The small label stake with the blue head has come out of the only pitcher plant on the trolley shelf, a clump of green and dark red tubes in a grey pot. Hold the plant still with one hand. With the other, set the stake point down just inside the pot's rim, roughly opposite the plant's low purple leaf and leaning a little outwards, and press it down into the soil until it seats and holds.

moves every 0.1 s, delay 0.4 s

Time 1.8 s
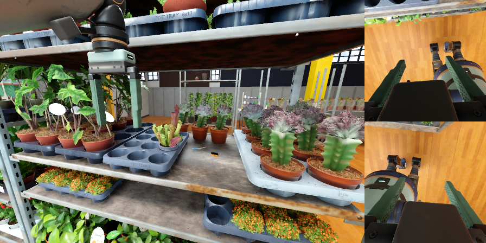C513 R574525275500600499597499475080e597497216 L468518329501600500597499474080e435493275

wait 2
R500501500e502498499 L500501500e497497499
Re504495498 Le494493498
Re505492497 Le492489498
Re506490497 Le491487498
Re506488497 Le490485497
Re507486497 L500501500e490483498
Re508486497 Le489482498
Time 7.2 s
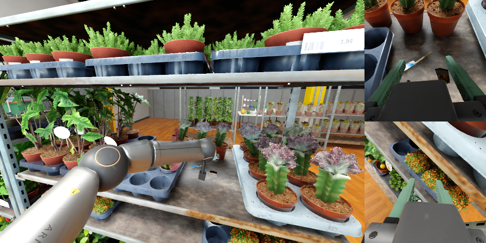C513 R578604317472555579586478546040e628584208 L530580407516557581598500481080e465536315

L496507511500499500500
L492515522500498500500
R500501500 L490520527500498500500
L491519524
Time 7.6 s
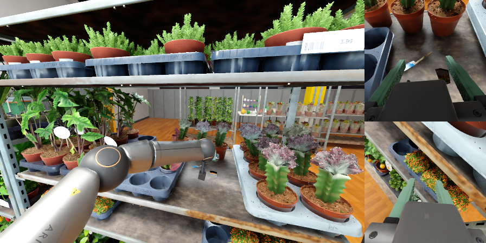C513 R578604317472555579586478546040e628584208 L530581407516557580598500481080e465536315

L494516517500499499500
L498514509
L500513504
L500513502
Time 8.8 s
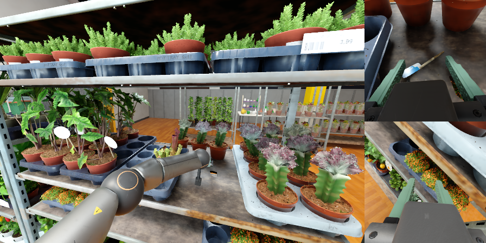C513 R578604317472555579586478546040e628584207 L526595418512558580599500485080e471551317

L499500496497498501500
L499500496497498501481
L499500497498498500500
L500500498498499500500
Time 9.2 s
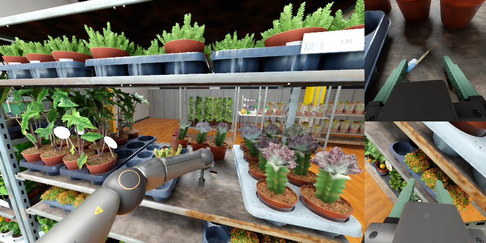C513 R578604317472555579586478546040e628584207 L528595415509561579599500488061e473549316

L500500499
hold
hold
hold
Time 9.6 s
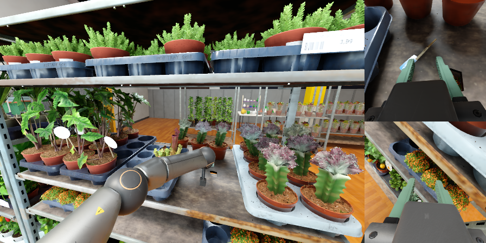C513 R578604317472555579586478546040e628584207 L527595413507564577600500491042e474549316

hold
hold
L500499500500499500500
hold
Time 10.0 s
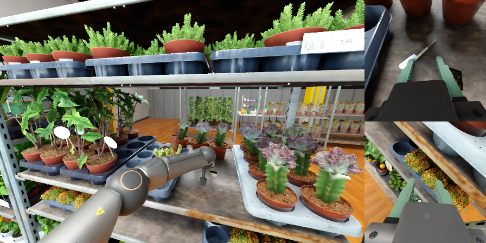C513 R578604317472555579586478546040e628584207 L527595413507564576600500491042e474549316

hold
hold
L500492500
L500485500500500500538
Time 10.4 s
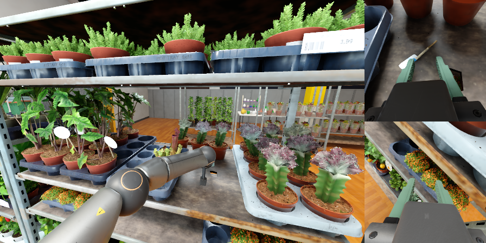C513 R578604317472555579586478546040e628584207 L527595413506564576600500491042e474549316

L497487501501500500500
L495497502
L493500504501500500500
L493500503501499500500e495495500
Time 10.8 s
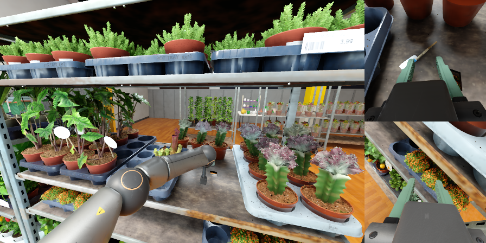C513 R578604317472555579586478546040e628584207 L527591413506564576600500492045e475548315

L493500503501499500500
L494500503502499500500
L494503503
L496504502
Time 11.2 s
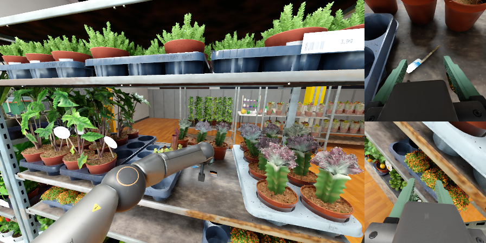C514 R578604317472555579586478546040e628584207 L525591414506563577600500492076e473547316

L498508501
L500511500
L500512500
L500510500
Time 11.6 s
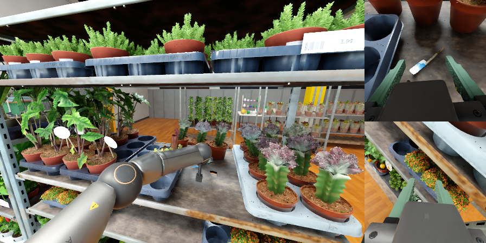C513 R578604317472555579586478546040e628584207 L523591415505562579600500493080e471546316

L499506500
hold
L500501500
hold
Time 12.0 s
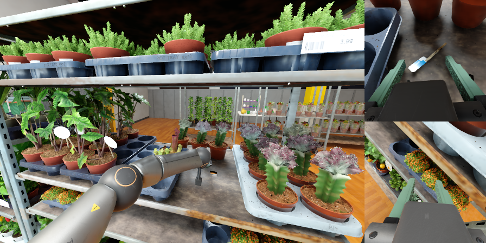C513 R578604317472555579586478546040e628584207 L522596416505562579600500493080e471548317

L501501500500500499493
L502501500
L503500500499500500488
L504500497
L503500494499500500493
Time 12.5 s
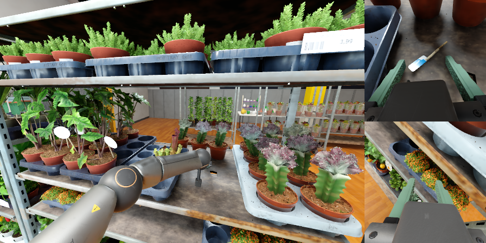C513 R578604317472555579586478546040e628584207 L522596416505561579600500493078e470549317

L502500493
L502500494499500500494
L503500496499500500500
L504500496499500500493
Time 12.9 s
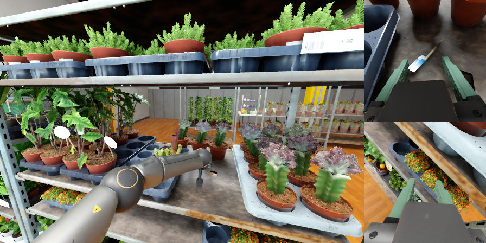C513 R578604317472555579586478546040e628584207 L523596414505562578600500493060e471548317

L504500496
L504500496499500500493
L505500497
L505500498
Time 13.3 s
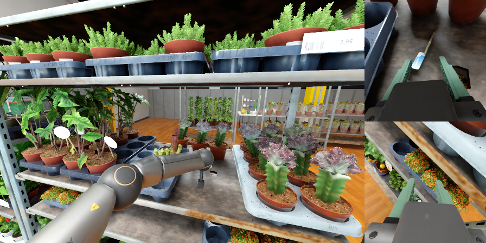C513 R578604317472555579586478546040e628584207 L524596412505563577600500493049e471547317

hold
hold
hold
L497500503499498500493
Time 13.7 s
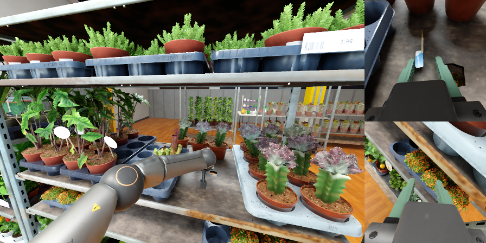C513 R578604317472555579586478546040e628584207 L527596411505564577600500493040e472547316

L494499505499495500500
L493499506500494500493
L493499506500495500493
L495500504500497500500
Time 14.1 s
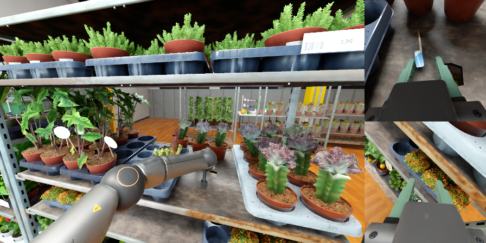C513 R578604317472555579586478546040e628584207 L526596411504564576600500494034e473548316

hold
L500500500
hold
L500500500500500500493
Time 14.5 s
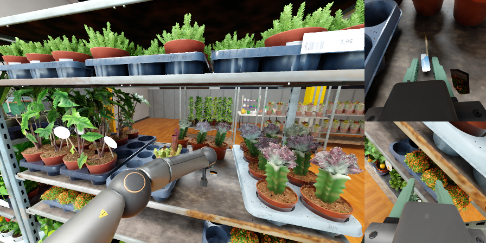C513 R578604317472555579586478546040e628584207 L524596413499565576600500501026e476550315

hold
L500500500500500500493
hold
L500500500500500500494
hold
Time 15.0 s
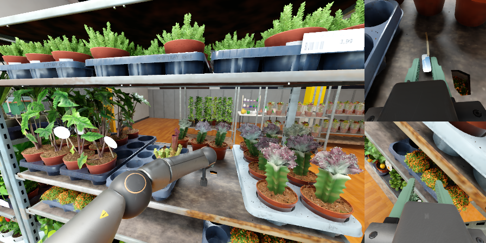C513 R578604317472555579586478546040e628584207 L523596413499565576600500501019e476550315

L500500500500500500494
L500500500500500500504
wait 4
R491492507506496496500 L500484491
R482484513511492493500 L499469482500501500500e480464500
R478481514513490492500 L497468472500503500500
R479483512513490492500 L496480464500505500500
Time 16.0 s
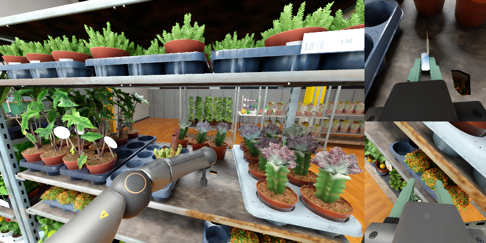C513 R578604317472555579586478546040e628584207 L523596413499565576600500501015e476550315

R478483512513491491500 L495488456500507500500
R476481512514491491500 L493493450499509500500e462467492
R474480510514490491500 L493494446499509500500e465470489
R474481509514490491500 L494495445499510500500e468475488
